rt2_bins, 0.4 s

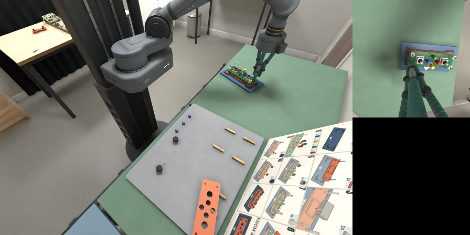R 498 395 66, 0 0 -100, -86 -51 0, 11. Base. Camera 605 -362 572, -41 47 -78, 79 61 -5

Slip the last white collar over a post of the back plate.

0 128 128 121 128 128 128 242 128 128 128
